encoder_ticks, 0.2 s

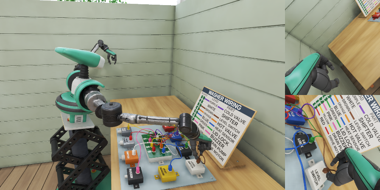R joints 105 93 -93 49 115 -64 -63, 398 -764 85, 3 -18 -98, 98 17 0, 11, tips 15 28 125, 15 65 126, 7 44 69, -10 41 62, -22 40 56. L joints 134 78 -75 91 109 -101 -8, 423 386 380, 0 -1 -100, -85 52 0, 16, tips 15 -25 124, 16 -68 125, 7 -43 74, -10 -40 65, -21 -39 60. Torso joints 205. Base. Camera -155 -1183 594, 48 82 -32, 86 -51 0
3246,3103,993,2606,3353,1325,1329,11,15,28,125,15,65,126,7,44,69,-10,41,62,-22,40,56,3571,2932,1199,3085,3290,894,1960,16,15,-25,124,16,-68,125,7,-43,74,-10,-40,65,-21,-39,60,205,0,0,2048

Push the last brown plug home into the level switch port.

3246,3104,993,2607,3350,1327,1330,11,15,28,125,15,65,126,6,44,72,-10,41,64,-22,40,58,3571,2931,1199,3085,3290,894,1960,15,16,-26,124,15,-69,125,6,-43,74,-10,-40,65,-21,-39,60,205,0,0,2048
